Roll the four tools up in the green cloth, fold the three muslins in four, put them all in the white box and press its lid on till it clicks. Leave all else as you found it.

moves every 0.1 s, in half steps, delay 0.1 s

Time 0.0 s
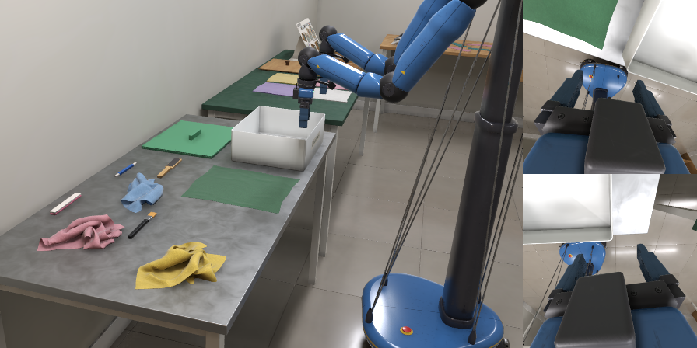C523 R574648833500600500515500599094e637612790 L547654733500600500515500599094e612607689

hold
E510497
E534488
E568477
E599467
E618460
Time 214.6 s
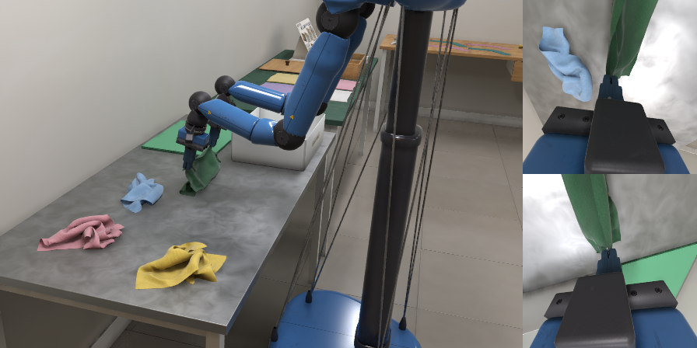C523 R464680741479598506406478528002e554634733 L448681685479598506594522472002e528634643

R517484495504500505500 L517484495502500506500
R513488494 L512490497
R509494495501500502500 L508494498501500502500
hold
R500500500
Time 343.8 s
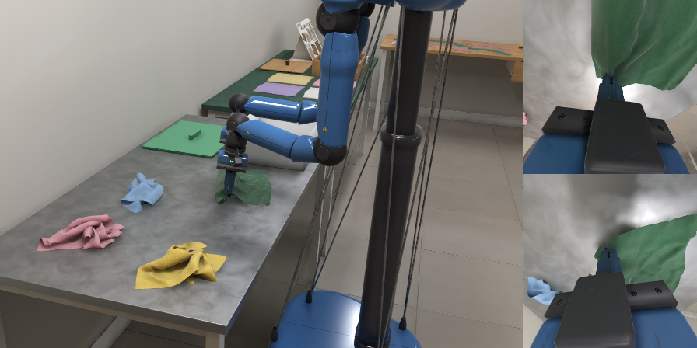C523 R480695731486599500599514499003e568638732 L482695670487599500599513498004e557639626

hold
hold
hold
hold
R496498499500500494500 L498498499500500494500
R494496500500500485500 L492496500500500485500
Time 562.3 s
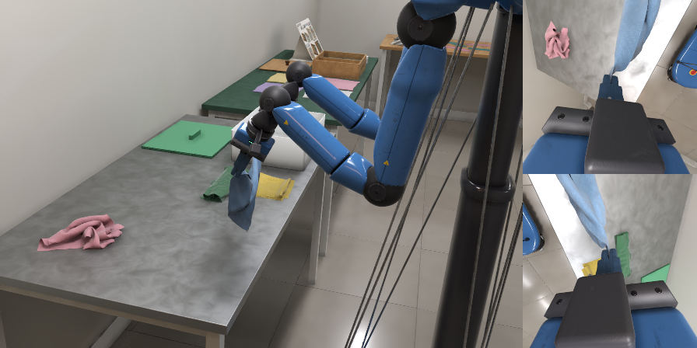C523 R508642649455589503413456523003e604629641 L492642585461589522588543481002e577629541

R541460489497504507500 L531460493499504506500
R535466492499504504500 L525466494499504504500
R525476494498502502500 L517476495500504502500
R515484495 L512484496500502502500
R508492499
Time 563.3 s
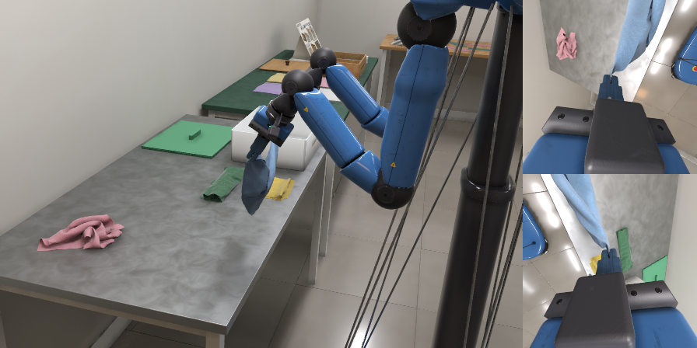C523 R520631647451587504417451528003e611630640 L501631583457587523585548478002e581630539

hold
R500500502
hold
hold
hold
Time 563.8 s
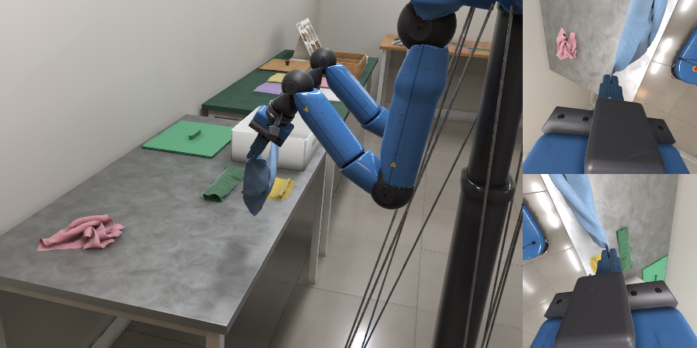C523 R520631647451587504417451528003e611630640 L501631583457587523585548478002e581630539

hold
R502492500e502492500 L500494500e502492498
R502478500e502478500 L500480500e502478498
R500466500e502466500 L500466500e502466498
R500460500e502460500 L500458500e502460500
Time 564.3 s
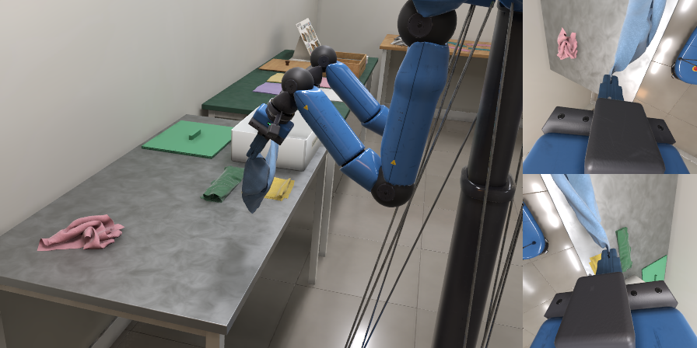C523 R520628647451587504417452528003e611627640 L501629583457587523585548478002e581627539

R500464500e502464500 L500464500e502464498
R500478500e502478500 L502478500e504478497
hold
hold
hold
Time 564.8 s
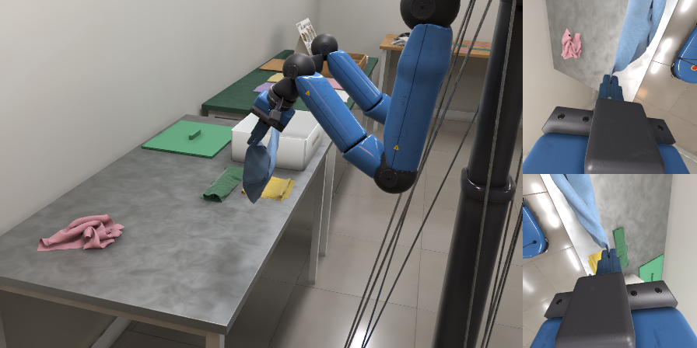C523 R520621647450587504417451528003e611620640 L501622583457587523585548478002e582620539

L498498500
hold
hold
hold
hold
R513504494 L511504494
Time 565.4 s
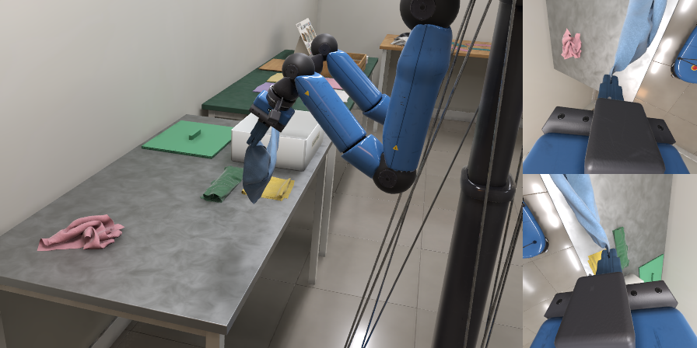C523 R520621647451587504417451528003e611620640 L501622583457587523585548478002e581620539

R524508488 L524508488
R534512484498498500500 L534510484
R539516481498498498500 L537514480500502500500
R543520481 L541520477500502498500
R541524481500500498500 L541524477499500496500
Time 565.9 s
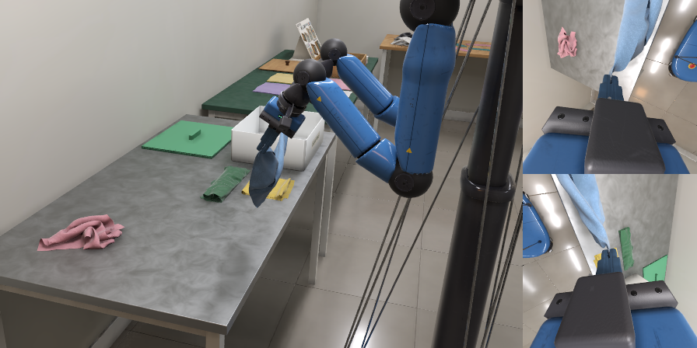C523 R528625643451587503417452528003e620620639 L508625579457587524585548477002e589620535

R537526480497500496500 L535526480497500496500
R533528480497498494500 L531528481
R524530486 L524528484500500498500
R516532487499500496500 L516530485499500496500
R513536490499500494500 L510534486497500494500
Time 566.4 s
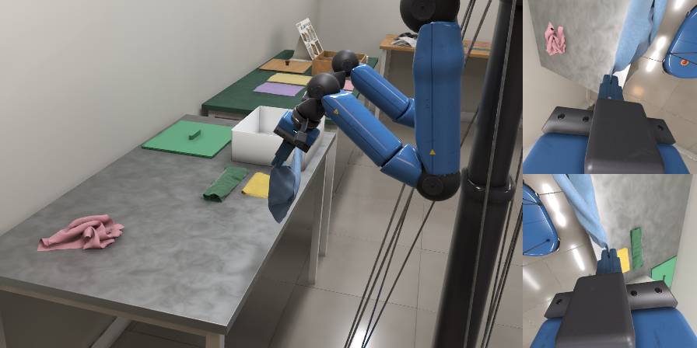C523 R537633638454589502415455528003e633619640 L517633574460589523586545477002e602618528

R509540490499500492500 L506540489495500493500
R507544491498500490500 L506544489495500493500
R505548493498500490500 L504548489494500491500
R505550493500500490500 L504552489494500491500
R507552491500500488500 L504552489494500491500
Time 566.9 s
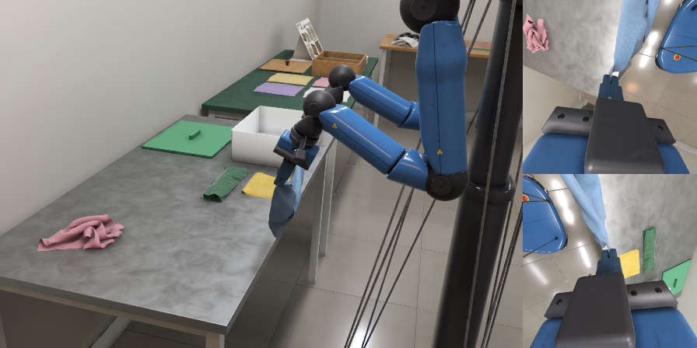C523 R539645636462592501412463529003e636618641 L519645571467592519589537475002e606618527

R505552491500500488500 L504552489494500491500
R503552493500500490500 L502552489494500491500
R501550496499500492500 L501552492494500491500
R501550496499500492500 L501552494497500492500
R499554496499500492500 L499552494497500492500
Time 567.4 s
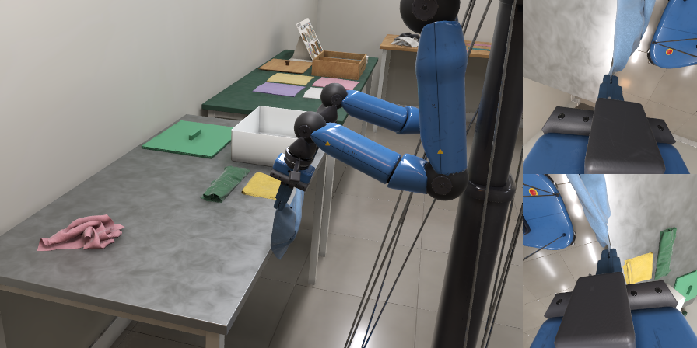C523 R540660634471596501408472529003e635619641 L519660568475596514592528473002e606618527

R497556496501500492500 L497554494495500493500
R495554497501500492500 L495554495495500493500
R493552497499500492500 L493554497497500494500
R494550499499500492500 L493552497497500494500
R494546499499500494500 L491546495497500494500
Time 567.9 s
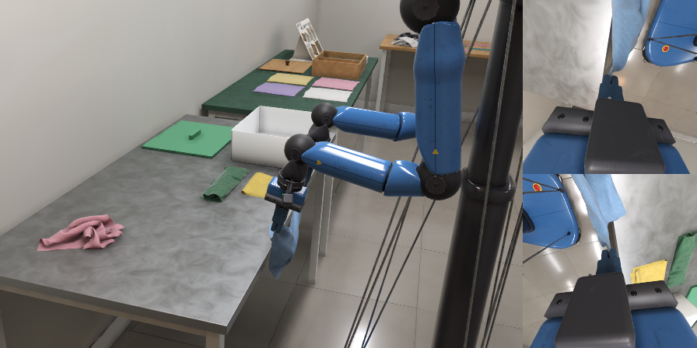C523 R539675633479598500406480529003e631619641 L518675567482598510594521472002e603618529

R492538499499500496500 L489536498497500496500
R490532500501500496500 L489530498497500496500
R486524500 L486524498
R480520501500500498500 L480520501500500498500
R472518505499500496500 L472518503498500498500
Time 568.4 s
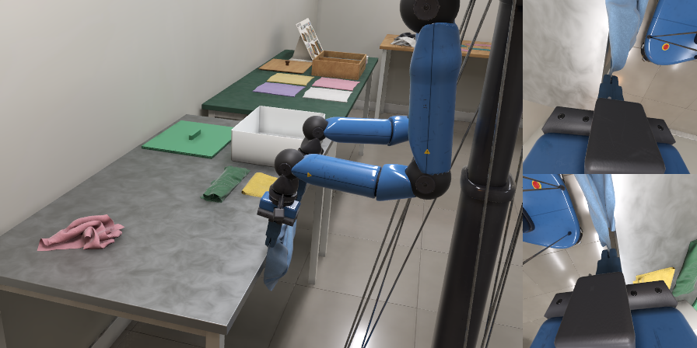C523 R535685633483599501406483529003e625620640 L515685566485598509594517472002e598619532

R467516508 L464516504498500498500
R461514508500500498500 L461516507
R457514509 L457514509500500498500
R455510509 L455510509
R455508511500500498500 L455508509500500498500
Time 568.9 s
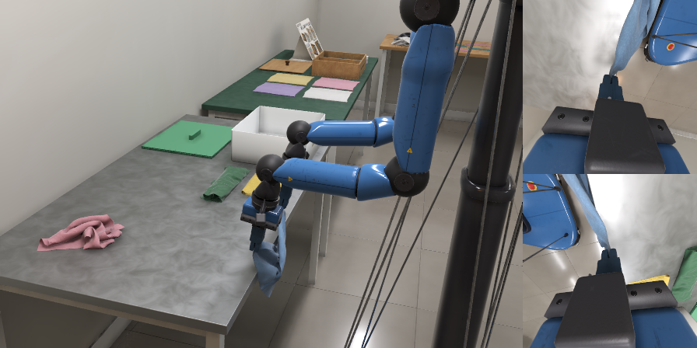C523 R525689635485599500405486529003e614620639 L504689568487599508595515472002e588620536

R453506512 L455506509
R453504510 L453504510
R455502511 L455502509
R455500511500500502500 L455500509500500502500
R455498511501500504500 L453498512501500504500
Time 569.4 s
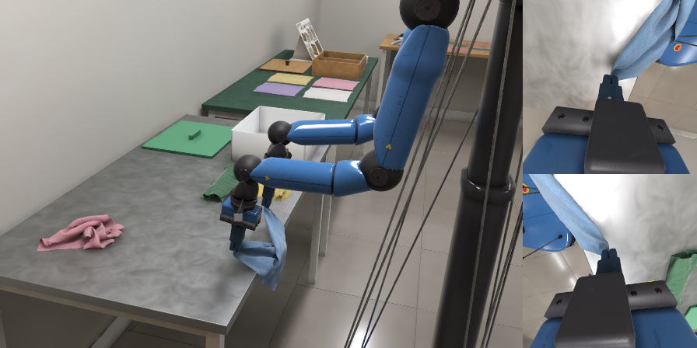C523 R512691638486599500405486529003e600618639 L491691570487599507595514472002e574619540

R453498512501500506500 L454498514503500506500
R449498512501500508500 L452498514503500506500
R449498512501500508500 L449498512503500508500
R450498514500500510500 L447498513506500509500
R450498514500500510500 L450498514506500509500
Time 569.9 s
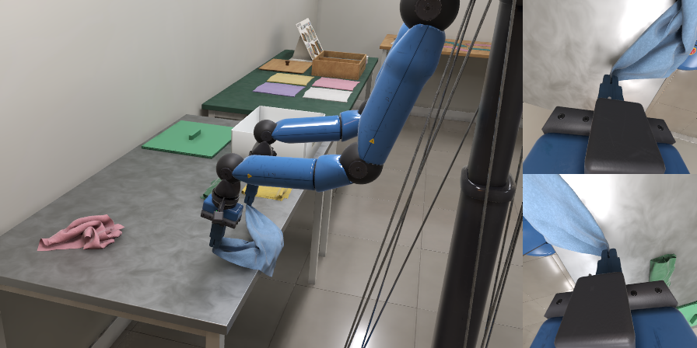C523 R498691642480598501406481528003e589615640 L477691574482598510594520472002e563617544

R449498512500500510500 L450498514504500510500
R450498514500500512500 L450498514506500509500
R452498514502500512500 L452498514506500509500
R454498514502500512500 L454498514506500511500
R450498514500500514500 L452498514506500513500
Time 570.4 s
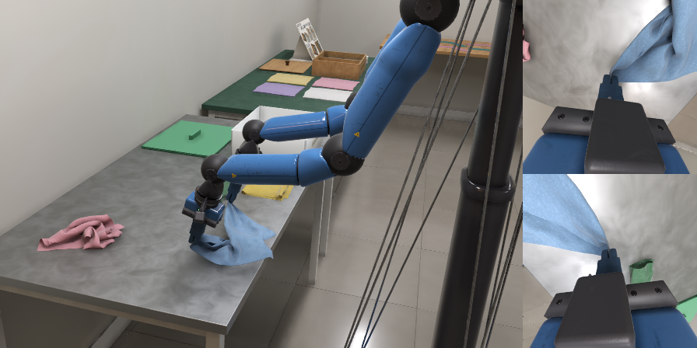C523 R484690645470595501409471528003e579611641 L463690578473595515592530473002e553613547

R448498515501500516500 L448498517509500515500
R446498517501500518500 L446498517509500515500
R446500517501500520500 L446498517509500517500
R450500516501500520500 L450498516509500517500
R458498513501500516500 L456498513509500515500
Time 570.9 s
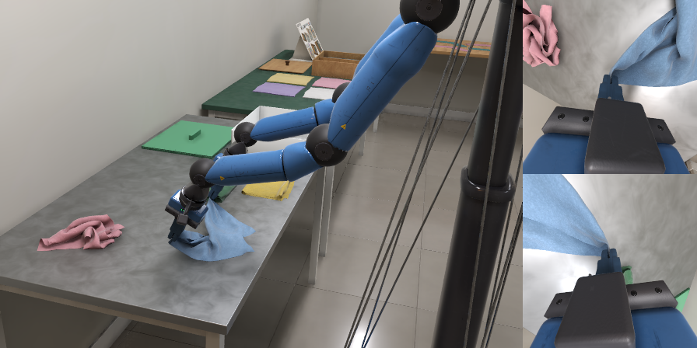C523 R469691650455589501415456528003e570606643 L448690582460589522586544476002e544609549

R469498509500500512500 L467498509506500513500
R479498508500500510500 L481498505506500509500
R490498504 L492498501
hold
hold
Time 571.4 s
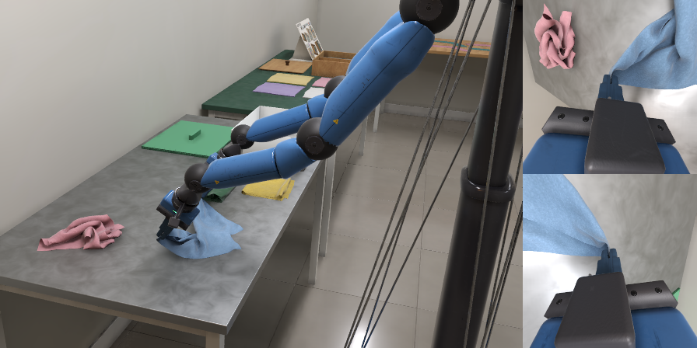C523 R463690652447585501419449528003e564602645 L442690584453585526582552478002e539605550

hold
hold
L500506500500500500510
L500512500500500500517
L500514498
L498514498500500502527
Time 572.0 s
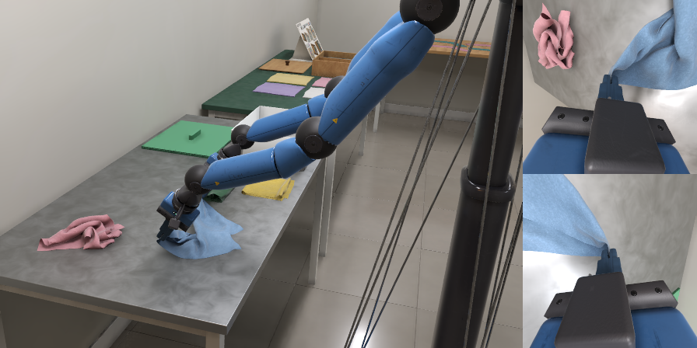C523 R463690652447585501419449528003e564602644 L442692584454585526583552478002e538605550

L498512498
L500512498500500502517
L500508498
L502502498500498500500
L508484499499496494500
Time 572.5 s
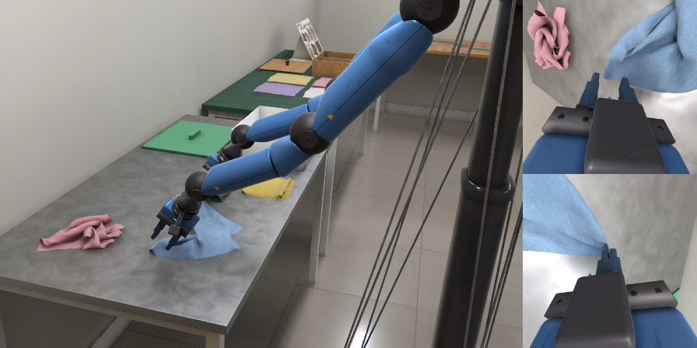C523 R463690652447585501419449528003e564602644 L442695584452584526582553478038e534603551

L520466499498494490500
L530460499500488486500
L538466500499484482500
L541478501499484482500
L543492505499484484497
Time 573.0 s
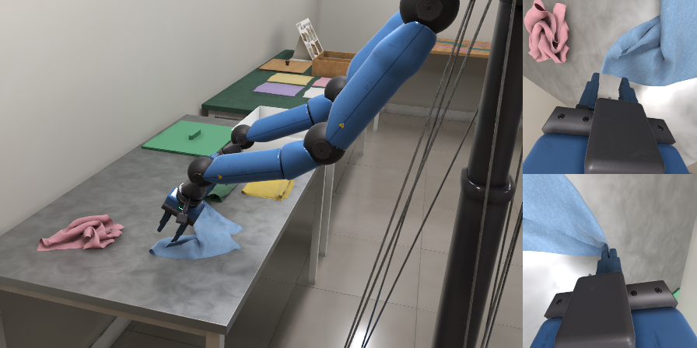C523 R463690652447585501419449528003e564602644 L448688583459589522589544486038e544608549

L544500511499482482500
L547502515499480482496
L550500518499478482500
L552500518499478482500
L552500520499478482500
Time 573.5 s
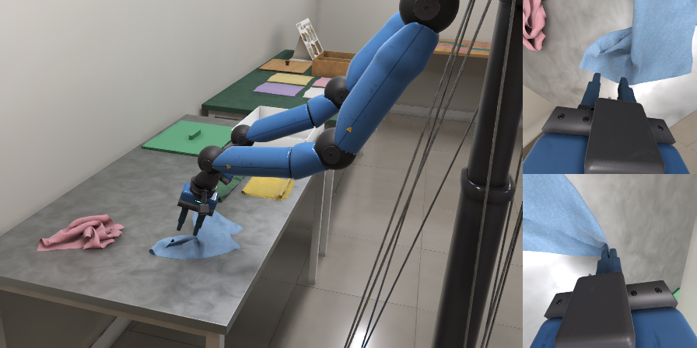C523 R463690652447585501419449528003e564602644 L460687587471595515596529503034e550611550

L550500520497478484497
L547500517497480484500
L549502516497478484500
L551512516497476482500
L554522518495474483500
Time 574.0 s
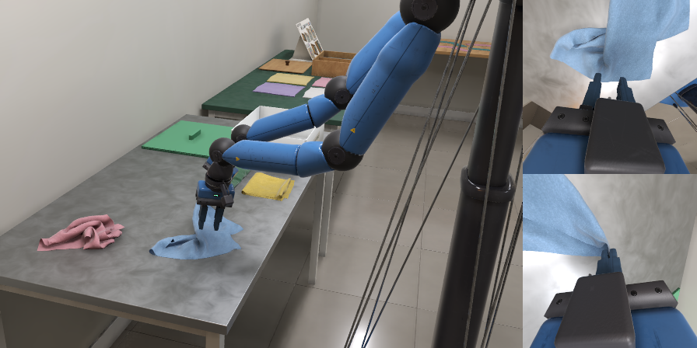C523 R463690652447585501419449528003e564602644 L474687592484598508596514523031e554613552

L554530518493474483500
L551536516493476483500
L540532512496480487500
L528524508496486490500
L513512504
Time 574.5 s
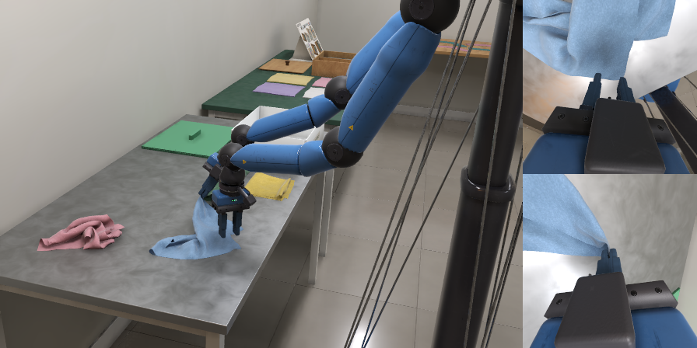C523 R463690652447585501419449528003e564602644 L488695596498600501590501544031e554612556

L504502501500498500500
hold
hold
hold
hold
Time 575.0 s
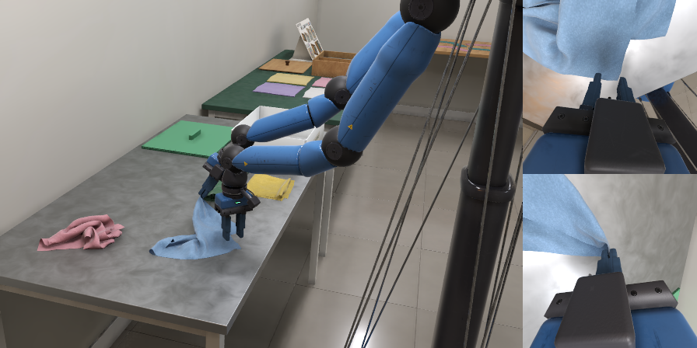C523 R463690652447585501419449528003e564602644 L490697597500600500588500547031e554612557

L498510498
L499520496
L499526496
L499530496
L499526496
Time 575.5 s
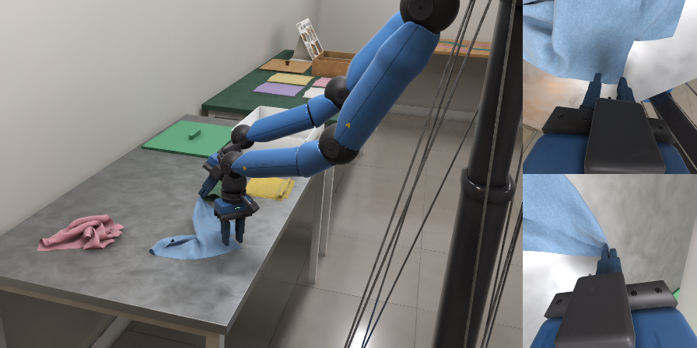C523 R463690652447585501419449528003e564602644 L489702596500600500588500547031e552611558

L500516498
L500508500
hold
hold
hold
hold
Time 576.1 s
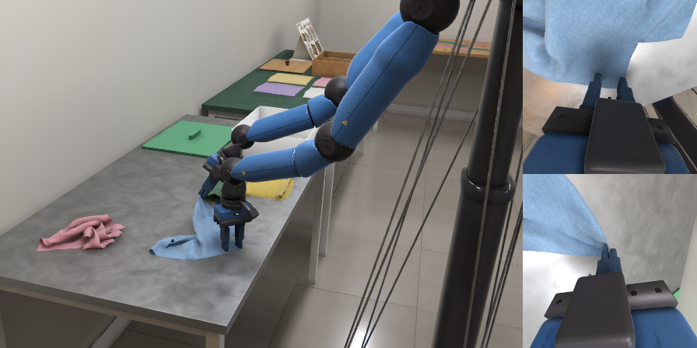C523 R463690652447585501419449528003e564602644 L489705596500600500588500547031e550610559

L500500500
L500504500
L500504500
L502506500500500498490
L502504500500500498490
L502504498500500500490
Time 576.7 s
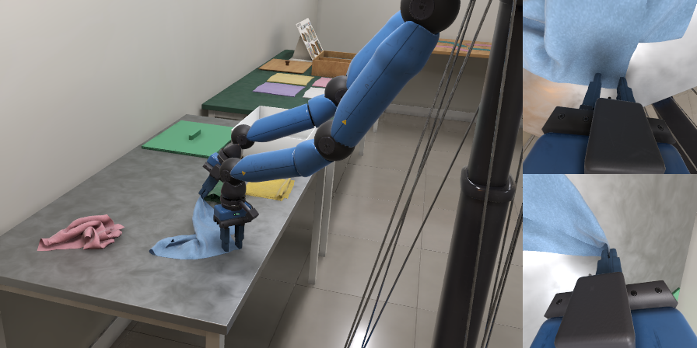C523 R463690652447585501419449528003e564602644 L489705596500600500588500547031e549609559

hold
L502506500500500500490
L502504500500500500490
L502504500500500500490
L502504500500500500494
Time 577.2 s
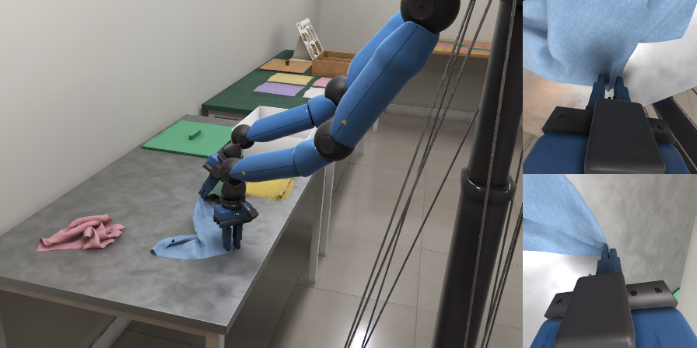C523 R463690652447585501419449528003e564602644 L489705596500600500588500547012e549609559

L502506500500500500494
hold
L502504498
hold
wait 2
L502506500
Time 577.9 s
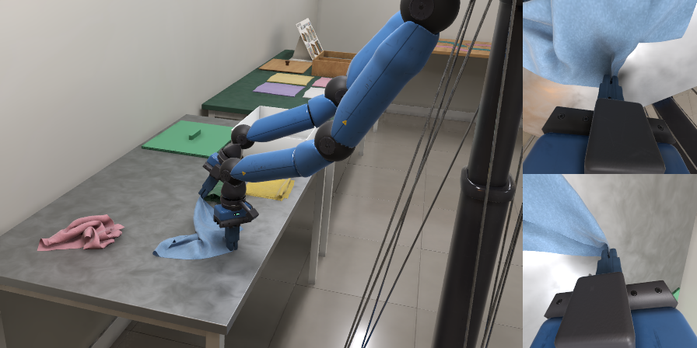C523 R463690652447585501419449528003e564602644 L489705596500600500588500547003e550609559

hold
hold
L502504498
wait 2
L502506500
hold
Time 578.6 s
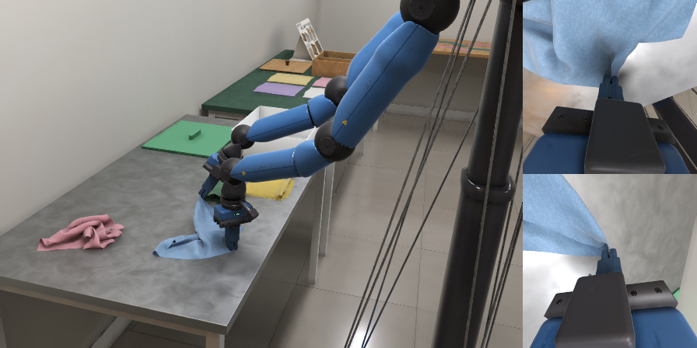C523 R463690652447585501419449528003e564602644 L489705596500600500588500547003e550609559

hold
L502504498
hold
hold
L502506500
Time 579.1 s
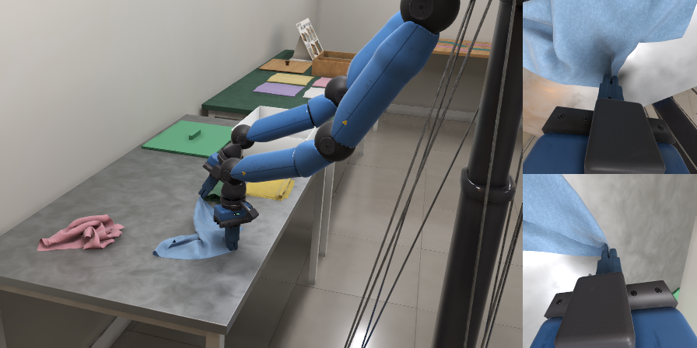C523 R463690652447585501419449528003e564602644 L489705596500600500588500547003e550609559

hold
hold
L502504500
hold
hold
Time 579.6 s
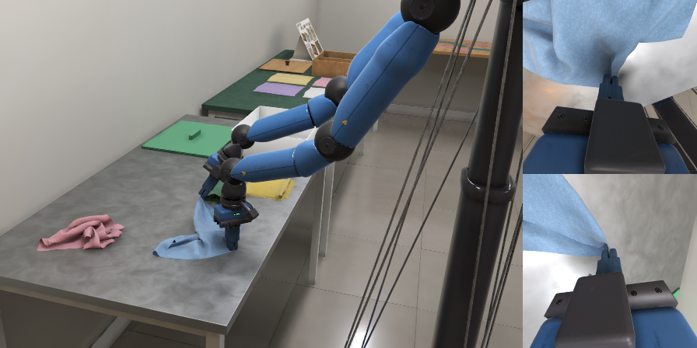C523 R463690652447585501419449528003e564602644 L489705596500600500588500547003e550609559

L502506498
hold
L502504500
hold
hold
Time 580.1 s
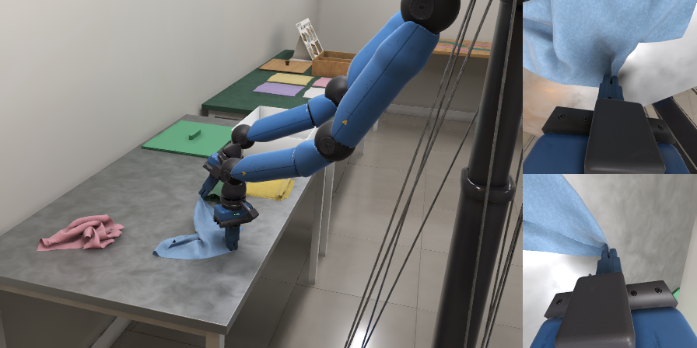C523 R463690652447585501419449528003e564602644 L489705596500600500588500547003e550609559

hold
L502506498
hold
L502504500
hold
hold
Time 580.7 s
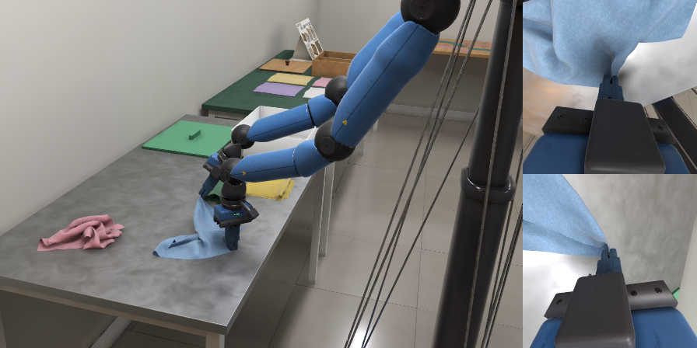C523 R463690652447585501419449528003e564602644 L489705596500600500588500547003e550609559

hold
L502506498
hold
L502504498
hold
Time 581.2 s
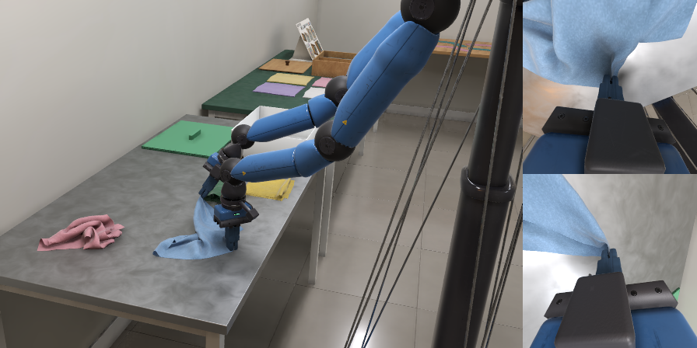C523 R463690652447585501419449528003e564602644 L489705596500600500588500547003e550609559

hold
L502506500
hold
hold
L502504498
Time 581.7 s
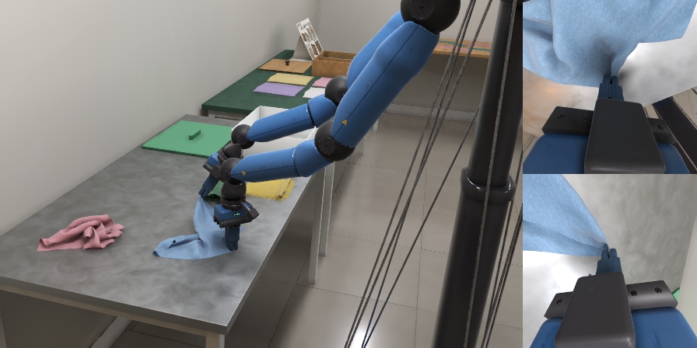C523 R463690652447585501419449528003e564602644 L489705596500600500588500547003e550609559

hold
hold
hold
R502496500503492495500 L499494496502504502500
R506494501509484490500 L497482494503506506500
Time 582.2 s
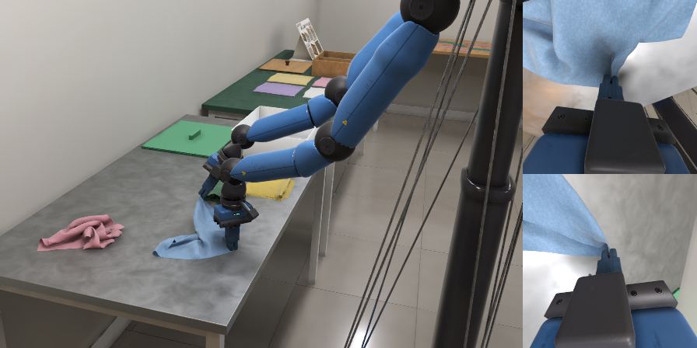C523 R463690652447585501418449527003e564602644 L489705596500600500588500547002e550609559

R510488500510478486500 L495470493504510510500
R514484500510476484500 L495462493506512513500
R518480501511474482500 L496456490506514513500
R521480503511472482500 L494450491506516513500
R521478503512474484500 L492448489507516515500
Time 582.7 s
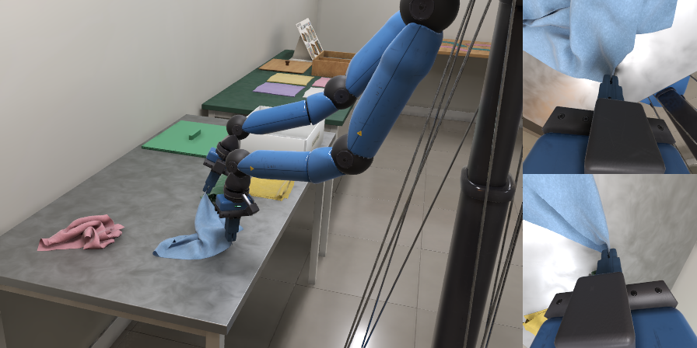C523 R467686652460592499408460503003e564602645 L488695593490599506593508537002e559615552

R522476500512476484500 L494448489505516515500
R522474500510480486500 L494448491504516513500
R522472500506484489500 L494448491504516513500
R522472500503490493500 L496452490502514512500
R520470501502498498500 L497454492502512510500
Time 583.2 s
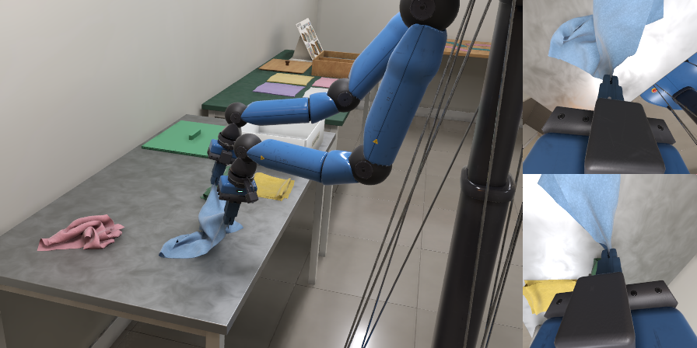C523 R473679652472596501406472482003e566604644 L486681590478597513596519523002e569618546

R524468500500504500500 L497454492499514508500
R526462500498508502500 L499456492499514508500
R528460499497510505500 L499456492499514508500
R528456497495512507500 L499456492499514508500
R530454497495514507500 L501456492499512508500
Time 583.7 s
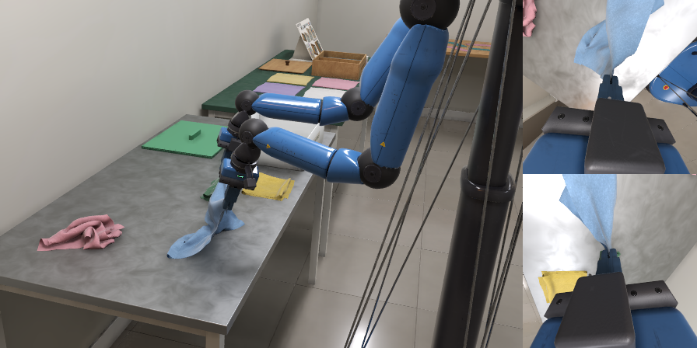C523 R480669652469595501406470487003e576610644 L485668588471595516596527510002e573619543

R534452496495516507500 L501454492499512508500
R534452496493518507500 L501454492497514507500
R534452496493518507500 L503456491497514507500
R534452494495516507500 L503456493499512506500
R534454494495514507500 L503456495499510506500
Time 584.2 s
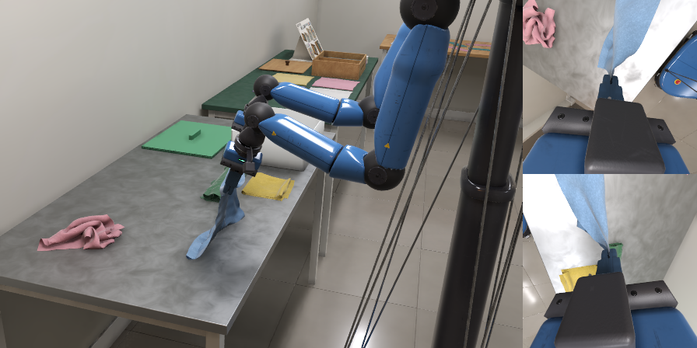C523 R489655651463593501407463504003e588615643 L486656586467593519594534498002e575619542

R534454494495512507500 L504456497497510507500
R534454494495510505500 L508454499497510507500
R537450494495510505500 L510450498499510506500
R539448493497510505500 L513448496499510506500
R541446491497510505500 L517446495499510506500
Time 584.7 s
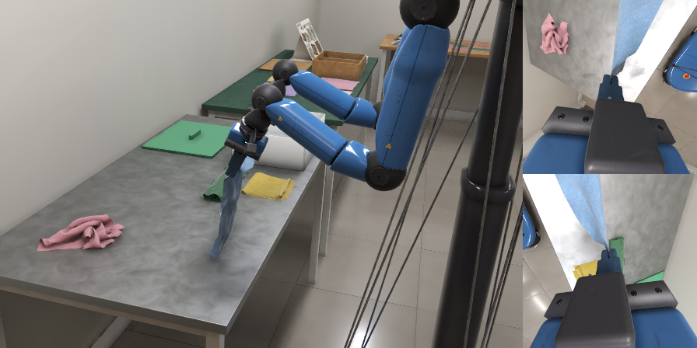C523 R499642650457590502411458516003e597618642 L488642585463591520591540488002e576619541

R543446491495510505500 L519444495499510506500
R543446491495508505500 L519446495499508506500
R539450492497508505500 L519450495499508506500
R533456492497506505500 L517456495499508506500
R527464493496506503500 L513462496499506504500
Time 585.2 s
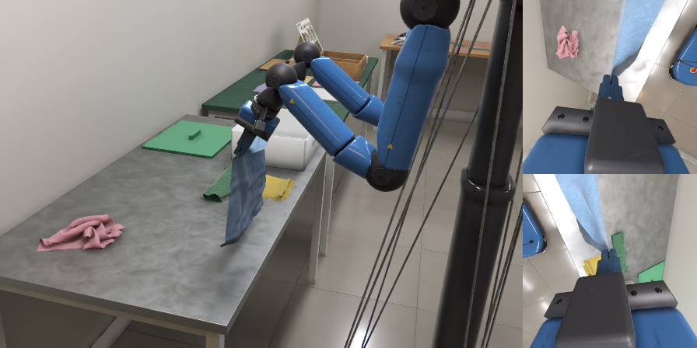C523 R511627648453588502415454526003e604619641 L493628584459588523587545480002e577620541

R521474494 L510474496498504502500
R514484498498502500500 L506484499
R506492499 L504492499
hold
hold
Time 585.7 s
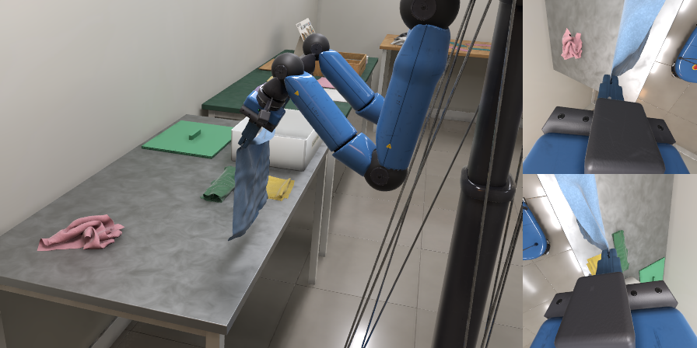C523 R515622647452588502416453529003e606619640 L495622583458588523585547477002e577620541

hold
hold
hold
hold
hold
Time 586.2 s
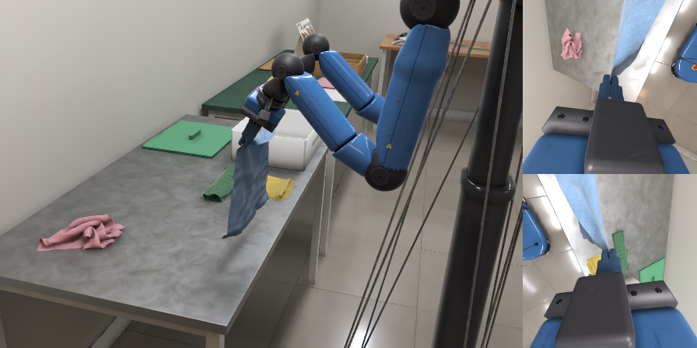C523 R515622647452588502416454529003e606619640 L495622583458588523586547477002e577620541

hold
hold
hold
hold
hold
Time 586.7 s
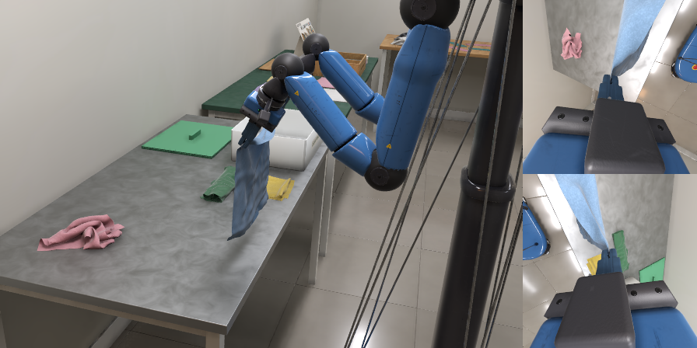C523 R515622647452588502416454529003e606619640 L495622583458588523586547477002e577620541

hold
hold
hold
hold
hold
